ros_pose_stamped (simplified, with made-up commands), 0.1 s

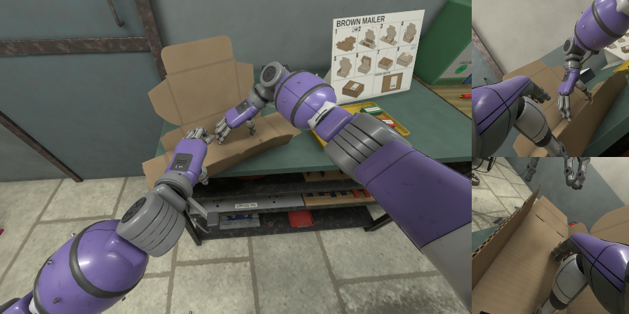R 608 -47 15, 14 7 -99, -27 96 3, 96, tips 15 -12 122, 21 106 124, 5 102 126, -13 107 122. L 453 42 100, 58 -17 -80, -78 15 -60, 96, tips 15 12 123, 21 -102 125, 4 -106 126, -12 -107 122. Base. Head -5 51. Camera 158 -7 460, 63 -5 -78, -8 -100 0
right_pose: {position: {x: 0.6077, y: -0.0467, z: 0.0153}, orientation: {x: -0.137, y: 0.988, z: 0.026, w: 0.073}}
right_gripper: {position: 0.0960}
right_thumb: {thumb_x: 0.0145, thumb_y: -0.0115, thumb_z: 0.1220}
right_index: {index_x: 0.0205, index_y: 0.1064, index_z: 0.1237}
right_middle: {middle_x: 0.0048, middle_y: 0.1020, middle_z: 0.1263}
right_ring: {ring_x: -0.0125, ring_y: 0.1068, ring_z: 0.1216}
left_pose: {position: {x: 0.4527, y: 0.0417, z: 0.0998}, orientation: {x: -0.596, y: 0.737, z: -0.261, w: 0.182}}
left_gripper: {position: 0.0960}
left_thumb: {thumb_x: 0.0153, thumb_y: 0.0123, thumb_z: 0.1229}
left_index: {index_x: 0.0209, index_y: -0.1021, index_z: 0.1254}
left_middle: {middle_x: 0.0040, middle_y: -0.1061, middle_z: 0.1255}
left_ring: {ring_x: -0.0125, ring_y: -0.1068, ring_z: 0.1218}
base: {forward: 0.0000, left: 0.0000, turn_left: 0.000}
head: {pan: -0.084, tilt: 0.890}

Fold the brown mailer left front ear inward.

right_pose: {position: {x: 0.6067, y: -0.0468, z: -0.0011}, orientation: {x: -0.139, y: 0.988, z: 0.017, w: 0.067}}
right_thumb: {thumb_x: 0.0127, thumb_y: -0.0073, thumb_z: 0.1227}
right_index: {index_x: 0.0205, index_y: 0.1067, index_z: 0.1244}
right_middle: {middle_x: 0.0038, middle_y: 0.1080, middle_z: 0.1263}
right_ring: {ring_x: -0.0126, ring_y: 0.1067, ring_z: 0.1216}
left_pose: {position: {x: 0.4415, y: 0.0527, z: 0.0976}, orientation: {x: -0.533, y: 0.789, z: -0.274, w: 0.137}}
left_thumb: {thumb_x: 0.0153, thumb_y: 0.0124, thumb_z: 0.1233}
left_index: {index_x: 0.0210, index_y: -0.1054, index_z: 0.1247}
left_middle: {middle_x: 0.0041, middle_y: -0.1062, middle_z: 0.1255}
left_ring: {ring_x: -0.0125, ring_y: -0.1069, ring_z: 0.1218}
base: {forward: 0.0001, left: 0.0001, turn_left: 0.000}
